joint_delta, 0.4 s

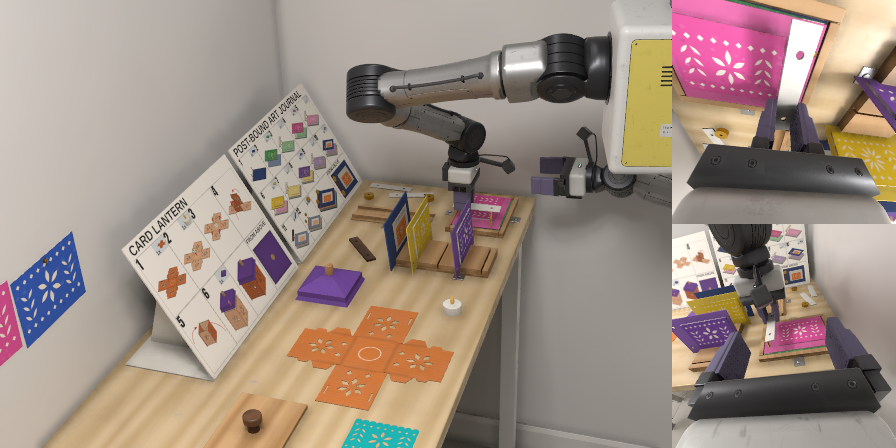R joints 16 2 -67 93 57 -15 139, 324 251 951, 21 97 -6, 98 -21 0, 94. L joints 36 80 -77 118 60 -60 -56, 315 423 882, 0 0 -100, -98 20 0, 21. Torso joints 447. Base. Camera -1720 342 1937, 86 16 -47, 15 -99 -6

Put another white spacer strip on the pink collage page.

L487512494511488515509479 B500500500
